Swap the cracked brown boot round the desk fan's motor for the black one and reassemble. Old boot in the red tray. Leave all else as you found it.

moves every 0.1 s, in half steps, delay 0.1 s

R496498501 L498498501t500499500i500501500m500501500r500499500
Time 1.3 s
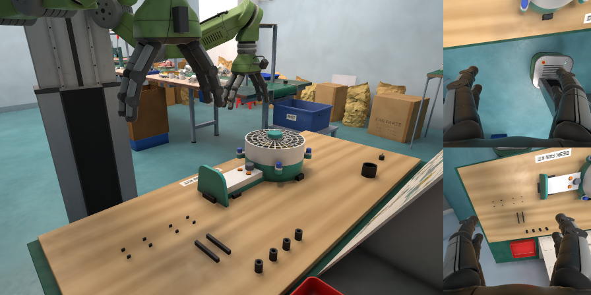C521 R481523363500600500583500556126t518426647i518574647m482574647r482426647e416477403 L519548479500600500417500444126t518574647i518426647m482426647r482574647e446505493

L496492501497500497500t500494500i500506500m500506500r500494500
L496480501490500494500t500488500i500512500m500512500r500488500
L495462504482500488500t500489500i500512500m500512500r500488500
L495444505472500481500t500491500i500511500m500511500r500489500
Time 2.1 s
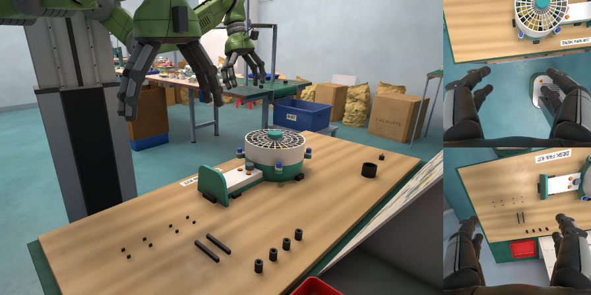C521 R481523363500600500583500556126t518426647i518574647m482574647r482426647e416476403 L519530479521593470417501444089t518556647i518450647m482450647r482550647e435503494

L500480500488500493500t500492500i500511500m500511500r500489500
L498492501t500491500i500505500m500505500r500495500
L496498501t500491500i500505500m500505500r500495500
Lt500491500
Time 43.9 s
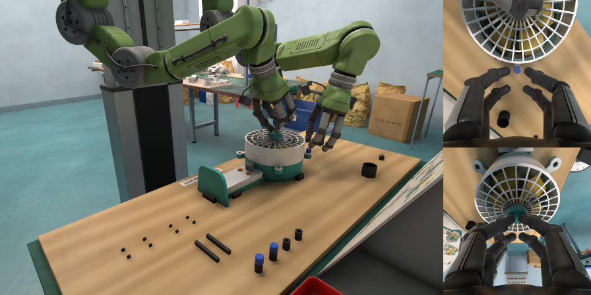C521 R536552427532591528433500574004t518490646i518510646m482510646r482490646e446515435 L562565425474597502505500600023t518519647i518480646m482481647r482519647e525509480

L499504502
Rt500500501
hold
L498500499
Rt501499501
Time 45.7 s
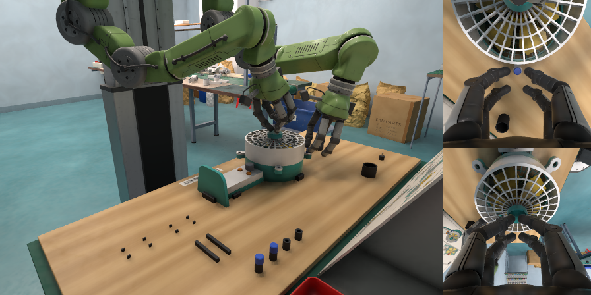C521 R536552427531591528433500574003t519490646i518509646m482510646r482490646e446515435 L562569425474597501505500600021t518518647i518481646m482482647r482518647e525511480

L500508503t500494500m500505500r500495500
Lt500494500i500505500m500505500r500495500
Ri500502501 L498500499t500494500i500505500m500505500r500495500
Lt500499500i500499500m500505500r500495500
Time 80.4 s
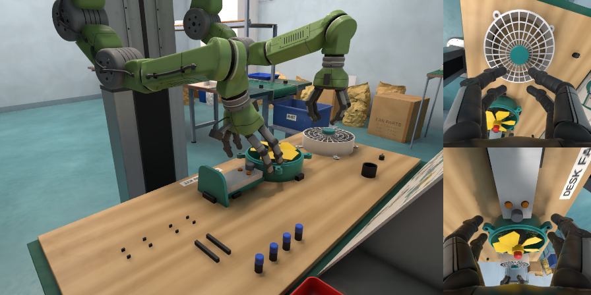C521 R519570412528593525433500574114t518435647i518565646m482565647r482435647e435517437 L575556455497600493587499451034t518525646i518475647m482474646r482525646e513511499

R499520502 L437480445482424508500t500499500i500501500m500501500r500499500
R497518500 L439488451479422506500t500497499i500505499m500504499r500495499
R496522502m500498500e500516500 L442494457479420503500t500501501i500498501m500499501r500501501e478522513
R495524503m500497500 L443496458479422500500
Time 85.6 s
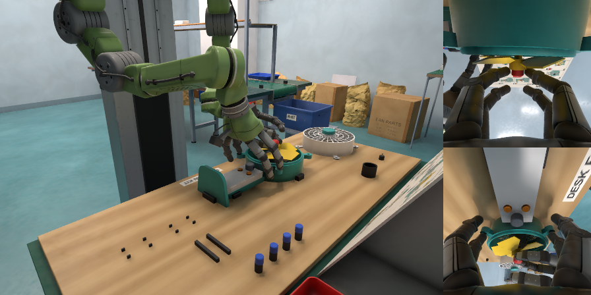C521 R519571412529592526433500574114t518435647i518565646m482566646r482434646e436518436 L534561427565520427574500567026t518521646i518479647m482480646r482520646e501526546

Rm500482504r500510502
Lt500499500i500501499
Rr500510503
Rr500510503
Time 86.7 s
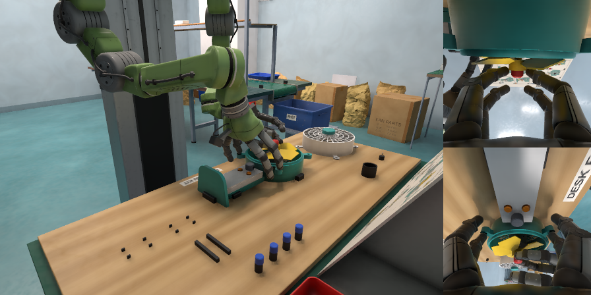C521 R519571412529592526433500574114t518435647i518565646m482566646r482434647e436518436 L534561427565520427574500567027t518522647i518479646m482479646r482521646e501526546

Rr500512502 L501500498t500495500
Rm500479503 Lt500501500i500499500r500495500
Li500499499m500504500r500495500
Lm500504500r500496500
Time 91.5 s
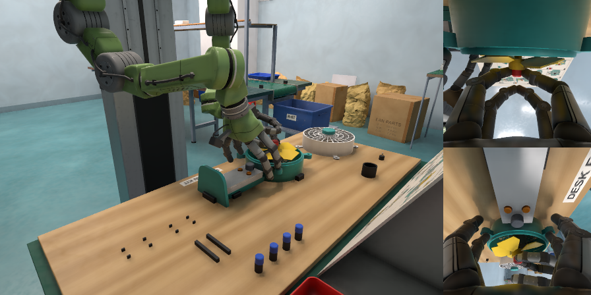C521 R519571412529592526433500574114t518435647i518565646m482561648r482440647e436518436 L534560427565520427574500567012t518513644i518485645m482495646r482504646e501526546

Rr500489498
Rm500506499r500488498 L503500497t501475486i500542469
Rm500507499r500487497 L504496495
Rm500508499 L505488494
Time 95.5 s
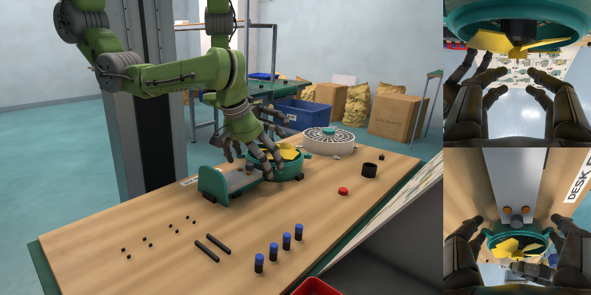C521 R519572412529592525433500574114t518435647i518565646m482568646r482431646e436519436 L535557425564529429574500567032t518524647i518476647m482476646r482524647e498526545

Rm500480504 L497508503518500516500
Rr500518504 L497506500515500513500
Rm500479504r500519504 L498504499509500508500
Rm500478504 L500504500506500505500
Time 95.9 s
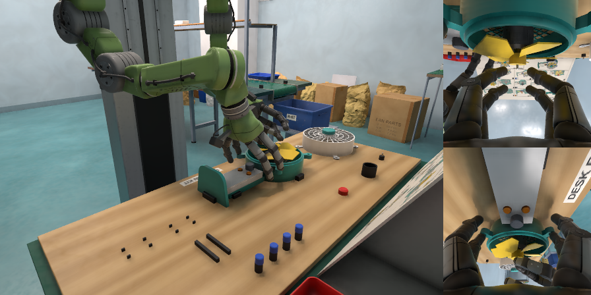C521 R519572412529592525433500574114t518435647i518565646m482568646r482431646e436519436 L534559426560544433574500567032t518524647i518476647m482476646r482524647e497526544

Rr500520504 L500502500
Rm500477504r500521503
Rm500476504r500522503 L500502500502500501500
hold
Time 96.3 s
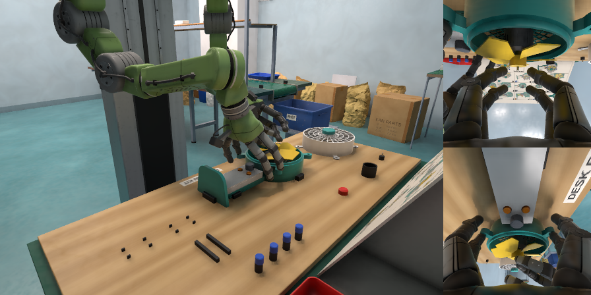C521 R519572412529592525433500574114t518435647i518565646m482569646r482431646e436519436 L534559426559546434574500567032t518524647i518476647m482476646r482524647e497526544

Rm500475504r500523504 L501500498
Rm500474504r500524504
Rm500473504r500525504
hold
Rm500472504r500526504
Rm500471504r500527504
hold
Rm500470504r500528504 L500500500
Rm500469504r500529504
Rm500468504r500530504 L498500499
hold
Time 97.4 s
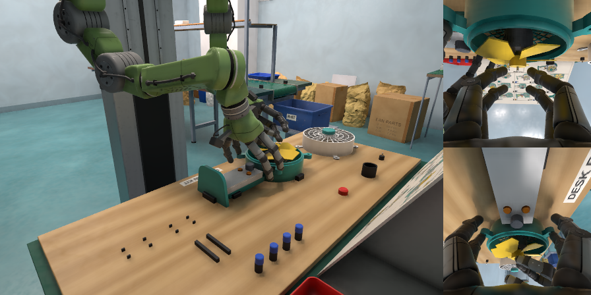C521 R519572412529592526433500574114t518435647i518565646m482569646r482431645e436519436 L534559426559547434574500567032t518524647i518476647m482476646r482524647e497526544

Rm500467504r500531504 L500500500
Rm500466504r500532504
hold
Rm500465504r500533504
Rm500464504r500534504
Rr500535504
Rm500463503
R496514502m500462503r500536504 L501498498
R494508500r500537504 L501492498
R493494499m500461503r500538504 L501482498503500500500
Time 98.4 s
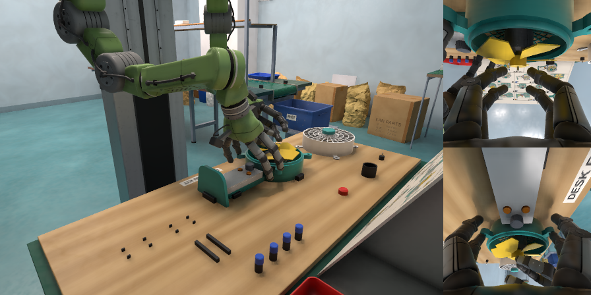C521 R519572412528592526433500574114t518435647i518565646m482568646r482431646e436519436 L534559426559547434574500567032t518524647i518476647m482476646r482524647e497526544

R490474496m500461503r500539503 L502474494504500501500
R489448491t500503500i500495500m500486503r500515504 L510474485506500505500
R485428484498504499500t500509500i500489500m500495501r500506502 L525484471512500511500
R477426472499510502500t500510500i500487500m500499500r500501500 L543502458521502518500
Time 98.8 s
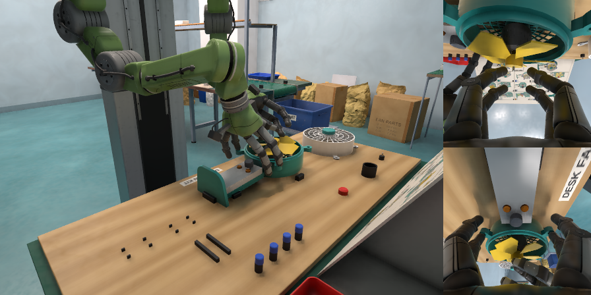C521 R517565411528593524433500574110t518437647i518563646m482559648r482440648e435516436 L537555424557551436574500567032t518524647i518476647m482476646r482524647e494527538

R463446451499516504500t500508500i500487500r500491498 L557518441527504524500
R451464428498522506500t500505500i500487501m500506499 L568526432531504525500
R442480412498528506500t500504499i500487500 L569530430533504526500
R434490405496532507500t500506500i500488500 L569532430534504528500
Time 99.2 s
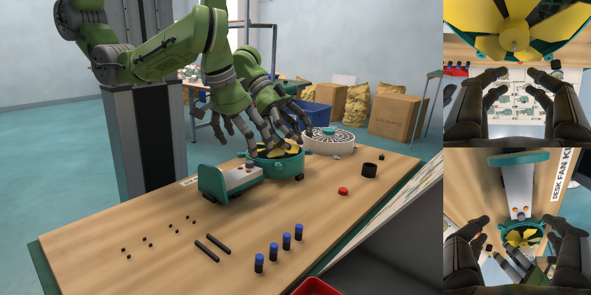C521 R508554398529594519444500583083t518447647i518547647m482565647r482433647e433513435 L550560411545572448576500565032t518524647i518476647m482476646r482524647e497530510

R431492402495534509500t500506500i500488500 L568532432534504528500
R434492405496532507500t500505500i500489500 L564528436531504525500
R439492415496530507500t500504500i500495500 L557526444528504522500
R446494428496524507500t500503500i500496500 L548522454524504518500
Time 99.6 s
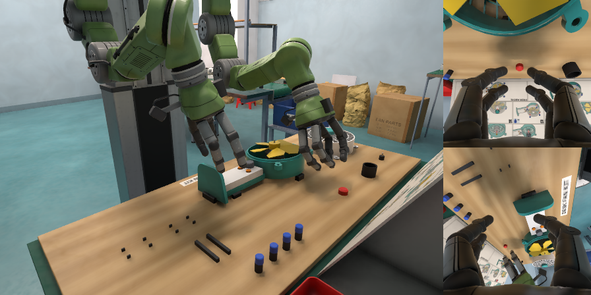C521 R494552377528596510466500594063t518454646i518533647m482566647r482433647e433512430 L564568396527590466578500562032t518524647i518476647m482476646r482524647e513523481

R463496451498516506500t500503500 L532512470516502512500
R477496472499512504500t500503500 L517508483510500506500
R485496484t500504500 L511504494506500505500
R491496492499504502500 L507500498
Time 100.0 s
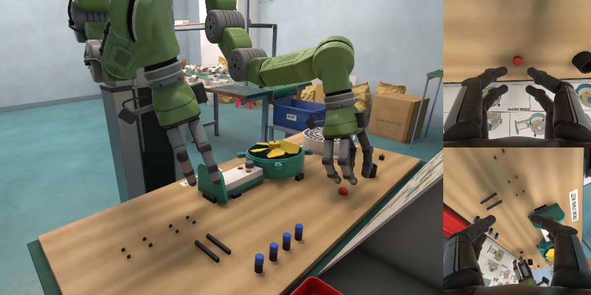C521 R487552366525597506477500597057t518457647i518530647m482566647r482433647e433511427 L571571390518596477579499561032t518524647i518476647m482476646r482524647e520517470

R495498496t500503500 L504498498502500501500
R497500497t500502500 L501502498
Rt500502500
L500500500
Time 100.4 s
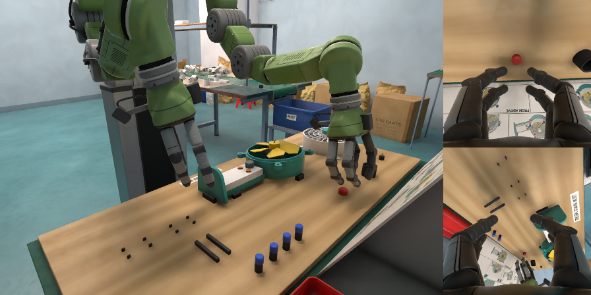C521 R486551365525597505479500598053t518461647i518530647m482566647r482433647e433511426 L572571389517596479579500561032t518524647i518476647m482476646r482524647e521516469

R499498502t500506500
Rt500499500i500498499m500498500r500501500
Rt500505499i500489497m500487502r500512502
Rt500502500i500501500m500497500r500503500
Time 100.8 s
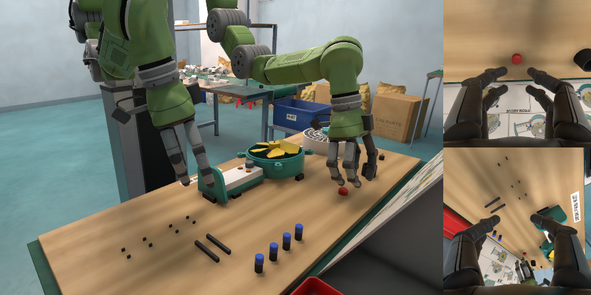C521 R486551365525597505479500598050t518463647i518529646m482565647r482434647e433511426 L572571389517596478579500561032t518524647i518476647m482476646r482524647e521516469

Rt500504500i500503501m500494499r500506499
Rt500504501m500493499r500508499
Rm500490499r500510499
Rm500488500r500511500
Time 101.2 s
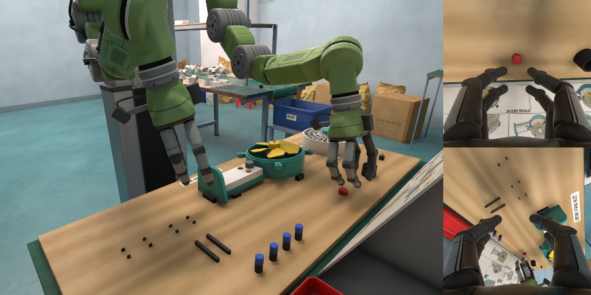C521 R486551365525597505479500598045t518468647i518530647m482555647r482444647e433511426 L572571389517596478579500561032t518524647i518476647m482476646r482524647e521516469

Rt500501500m500488500r500511500
Rm500488500r500512500
Rm500488500r500512500 L499498504
Rm500488500r500512500 L499496504
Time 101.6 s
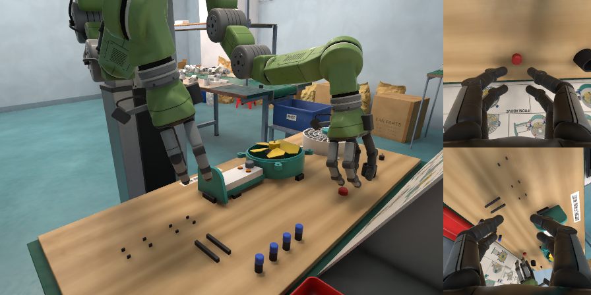C521 R486551365525597505479500598044t518470647i518530647m482541647r482458647e433511426 L572571389517596478579500561032t518524647i518476647m482476646r482524647e521516469

Rt500503499i500497499m500497500r500503500
Rt500511497i500485496m500488498r500513498 L499498502
Rt500499500i500501500m500497500r500504500
Rt500496501i500504501m500497500r500504500
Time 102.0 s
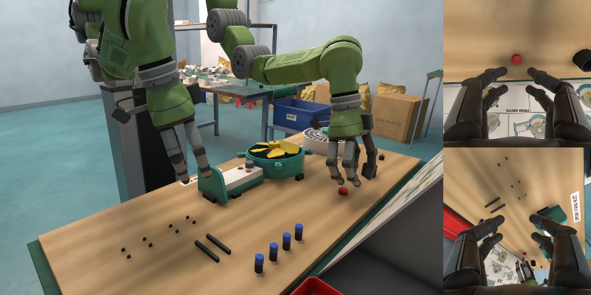C521 R486551365525597505479500598030t518476645i518522645m482530646r482469646e433511426 L572571390517596478579500561032t518524647i518476647m482476646r482524647e521516469

L499502502
L499508502
L497518503
L497524503
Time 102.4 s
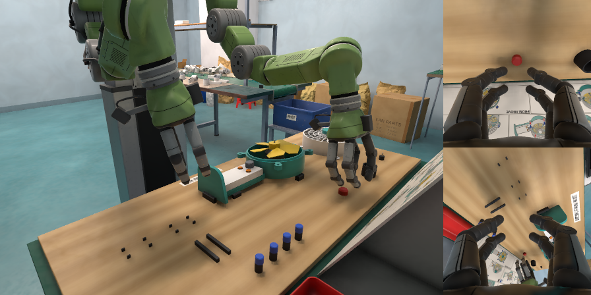C521 R486551365525597505479500598043t518470647i518529646m482529646r482470646e433511426 L572573389517596478579500561032t518524647i518476647m482476646r482524647e521517469

L497524503
L499522502t500498500i500502500m500501500r500498500
L499516502t500495500i500506500m500505500r500495500
L499508502r500495500
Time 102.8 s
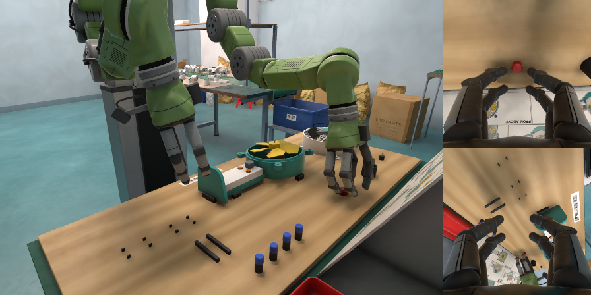C521 R486551365525597505479500598043t518470647i518529646m482529646r482470646e433511426 L571578390517596479579500561030t518523647i518477647m482476646r482523647e521517469

Lt500495500i500506500m500505500r500495500
Lt500496500i500504500m500505500r500495500
Lt500498500i500504499m500502500r500497500
Lt500495499i500510497m500508498r500492498
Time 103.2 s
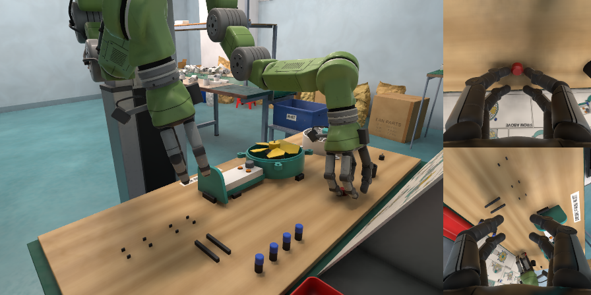C521 R486551365525597505479500598043t518470647i518529646m482529646r482470646e433511426 L571579389517596478579500561019t518517647i518482647m482482646r482517647e521517470

Lt500491496i500515494m500512495r500488495
Lm500511496
L500494503t500496498i500506498m500501500r500499500
L500486503i500505499m500496502r500504502
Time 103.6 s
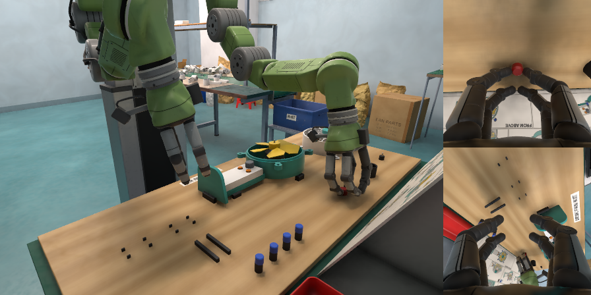C521 R486551365525597505479500598043t518470647i518529646m482529646r482470646e433511426 L571579390517596479579500561016t518516646i518484646m482493643r482507643e521518470

L499474502t500496499
L499464502
L499468502
L499478502m500499500r500501500
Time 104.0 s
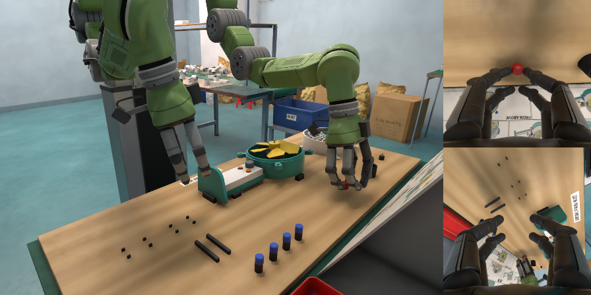C521 R486551365525597505479500598043t518470647i518529646m482529646r482470646e433511426 L571573390517596478579500561017t518516646i518483647m482489645r482511645e521517470

L500486500t500497499
L499492502i500505498m500499500r500501500
L500494503
hold
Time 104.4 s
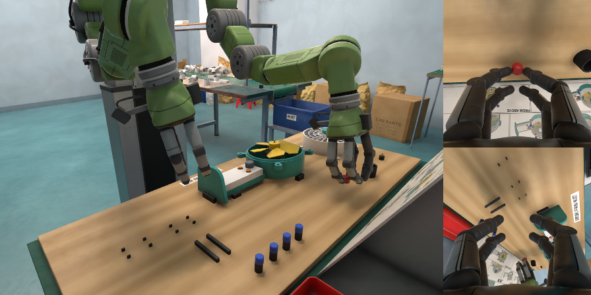C521 R486551365525597505479500598043t518470647i518529646m482529646r482470646e433511426 L571571390517596478579500561017t518516646i518483647m482488645r482512645e521516470

L499496502t500496499i500506498
L499496502m500501500r500499500
hold
hold
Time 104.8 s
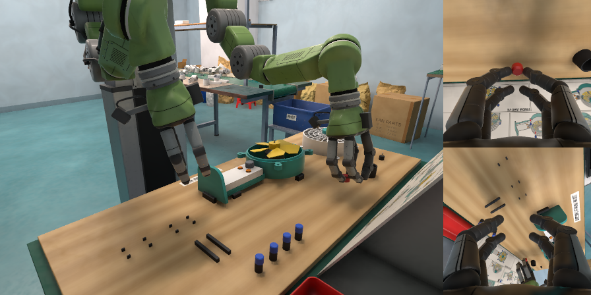C521 R486551365525597505479500598043t518470647i518529646m482529646r482470646e433511426 L571570390517596478579500561017t518516647i518483646m482488645r482512645e521516469

L489498491
L476498479i500505498m500499500r500501500
L458498463
L440500450t500497499i500504499
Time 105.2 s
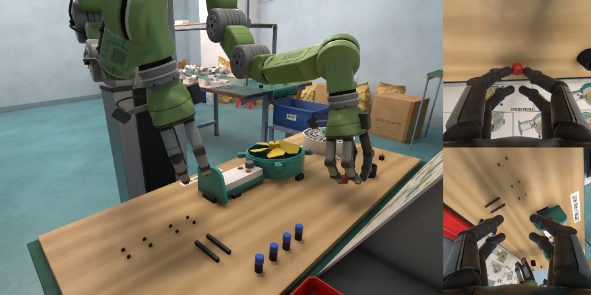C521 R486551365525597505479500598043t518470647i518529646m482529646r482470646e433511426 L568570386517596478579500561017t518516647i518483646m482488645r482511645e520515467

L431498442m500499500
L429498438t500496498i500505499
L434504442i500506498m500501500r500499500
L443510453t500495498i500508497m500502499r500498499
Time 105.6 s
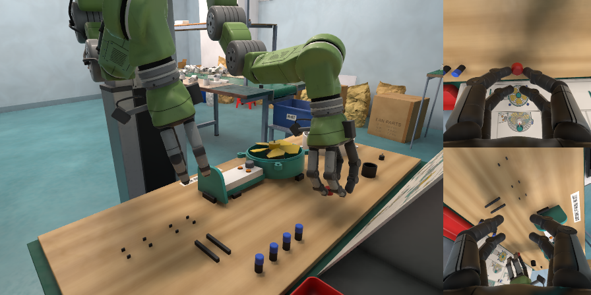C521 R486551365525597505479500598043t518470647i518529646m482529646r482470646e433511426 L553571372517596479579499561017t518516646i518483647m482487645r482512645e515511457

L463520470t500493497i500511496m500505498r500495498
L481530486t500491497i500513495m500507497r500493497
L493530496t500490496i500515495m500508497r500493497
L499522502t500492497i500512496m500504498r500496498
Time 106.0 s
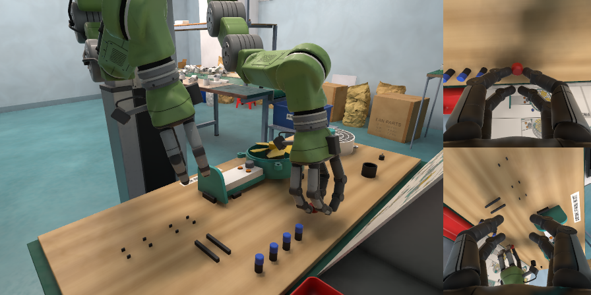C521 R486551365525597505479500598043t518470647i518529646m482529646r482470646e433511426 L546576366517596479579499561016t518516646i518484646m482492643r482507643e514509453

L500514503t500498499i500504499m500499500r500501500
L502506504t500501500i500499500m500497501r500503501
L500500503t500502500i500498500m500496501r500504501
Lt500502500i500498500m500496501r500504501
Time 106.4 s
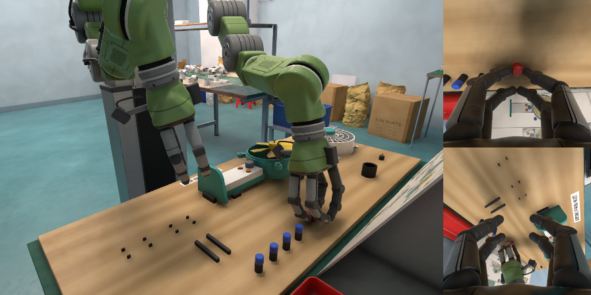C521 R486551365525597505479500598043t518470647i518529646m482529646r482470646e433511426 L546579366517596479579500561018t518517646i518483646m482491643r482508643e514509453

Lt500502500i500497500m500496501r500504501
Lt500504500i500494500m500493501r500507501
Lt500504500i500493501m500492502r500509502
Lt500505500i500493501m500492502r500509502
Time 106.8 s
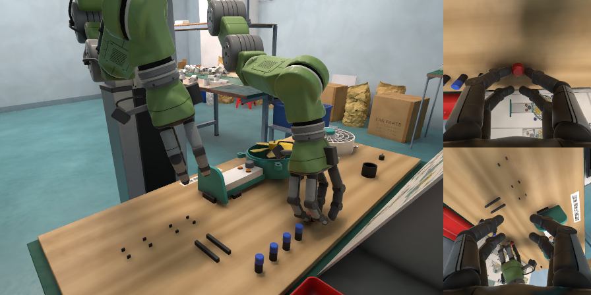C521 R486551365525597505479500598043t518470647i518529646m482529646r482470646e433511426 L546579366517596479579500561024t518520646i518481646m482485644r482514644e514509453

Lt500503501i500494501m500494502
Lt500500501i500494501m500496501r500504501
hold
Lt500499500i500496501
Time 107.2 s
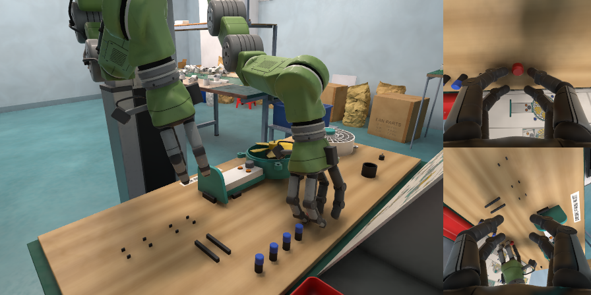C521 R486551365525597505479500598043t518470647i518529646m482529646r482470646e433511426 L546579366517596478579500561032t518524647i518476646m482479646r482522646e514509453

hold
Li500498501
hold
L500494503i500499501
L499486504
L498474506i500501500
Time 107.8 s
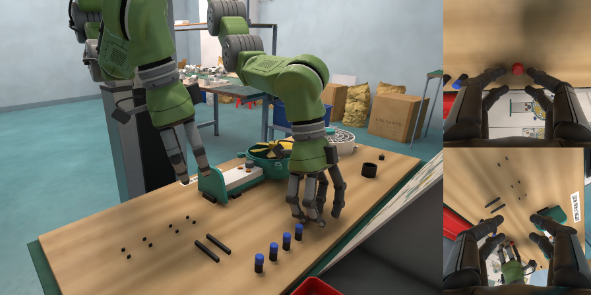C521 R486552365525597505479500598043t518470647i518529646m482529646r482470646e433511426 L546578366517596478579500561033t518523647i518474647m482478646r482522646e514510454

R499498504 L496464510500502500500i500502500
L494454522502508501500i500503500
L493448539505514504500t500503500i500499500m500496501r500504501
L493444560506522505500t500505500i500496500m500494501r500506501
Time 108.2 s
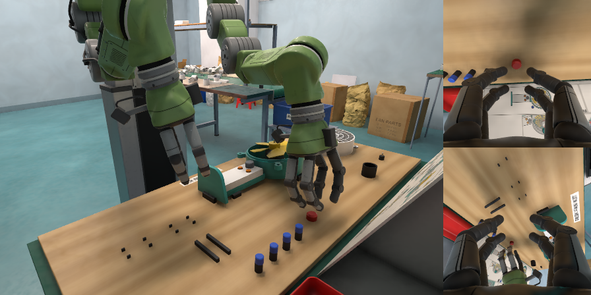C521 R486551365525597506479500598043t518470647i518529646m482529646r482470646e433511427 L545568371514597479583500556031t518524647i518476647m482477646r482523646e513512458

L489442579509530505500i500496499m500495500
L485452593507538504500r500503500
L480464602504546501500
L479478609500552500500
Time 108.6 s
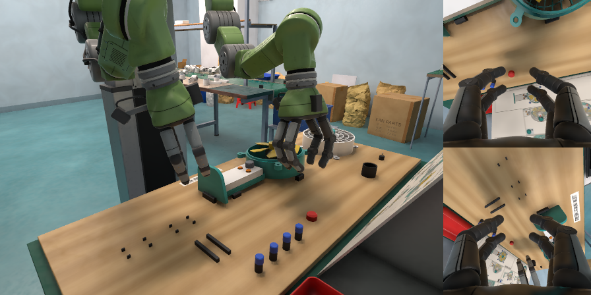C521 R486551365525597506479500598043t518470647i518529646m482529646r482470646e433511427 L541558390507597479595500531039t518528647i518472646m482473646r482528647e511517473

L479486612496554499500
L480494605498548499500
L480498592503538500500
L485504572504526501500
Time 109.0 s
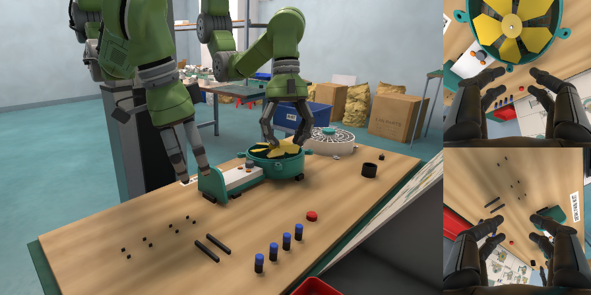C521 R486551365525597505479500598043t518470647i518529646m482529646r482470646e433511426 L536556412500597475600499496040t518528647i518472646m482472646r482528647e505522493

L489508555507516501500
L493508539507510501500
L496504523504506501500
L497504516503504500500
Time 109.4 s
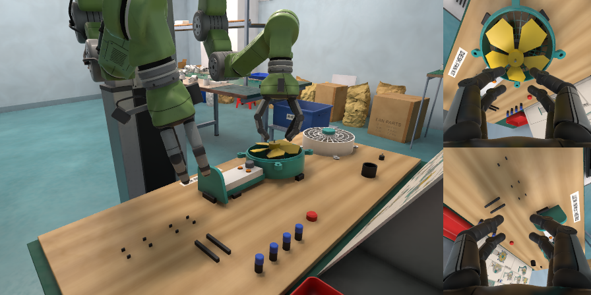C521 R486551365525597505479500598043t518470647i518529646m482529646r482470646e433511426 L534557421497598478599500487040t518528647i518472646m482472646r482528647e503522499

L496502510
L498500506
L499498504
hold
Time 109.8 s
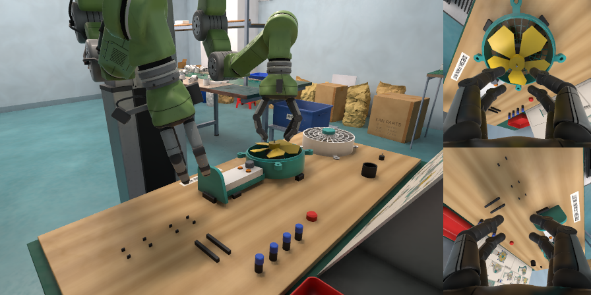C521 R486551365525597505479500598043t518470647i518529646m482529646r482470646e433511426 L534557422497598479599500486040t518528647i518472646m482472646r482528647e502522500

L500500503
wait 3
L505498494506492500500t500495500i500505500m500505500r500494500
L513498485511478499500
L526498470518462497500t500495500
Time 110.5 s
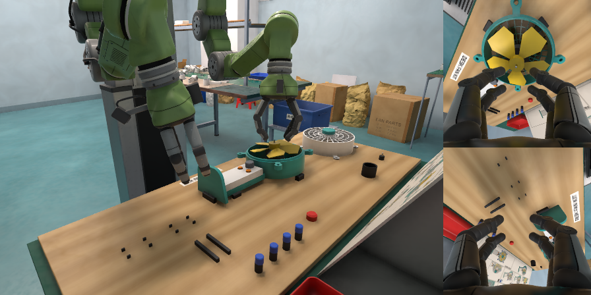C521 R486551365525597505479500598043t518470647i518529646m482529646r482470646e433511426 L535557421498598482600501491035t518525647i518474646m482474646r482525647e504521496

L538500459526448501500t500495500i500504500m500504500r500494500
L547502453529440504500t500495500i500504500m500504500r500494500
L551508451529436507500t500495500i500504500m500504500r500494500
L551514454526438510500t500495500i500504500m500504500r500494500
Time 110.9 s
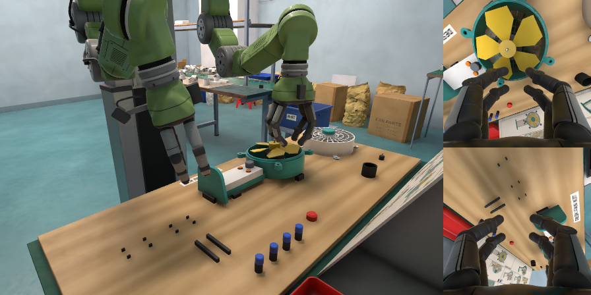C521 R486551365525597505479500598043t518470647i518529646m482529646r482470646e433511426 L544558412499600502595500532024t518519647i518479646m482479646r482518647e514514476

L548520460523444513500t500495500i500504500m500504500r500494500
L538530472515458510500t500495500i500504500m500504500r500494500
L523540486508474507500t500495500i500504500m500504500
L508550497502488501500i500504500m500504500
